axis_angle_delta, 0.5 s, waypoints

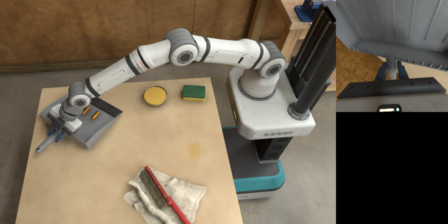R 893 203 51, 59 20 -78, -71 59 -39, 28. Camera 521 801 1014, -5 -57 -82, -100 9 0

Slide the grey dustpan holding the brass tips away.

position: -1.0 1.2 0.0; rotation: 0.01 -0.02 1.00 18.5; gripper: 0.1
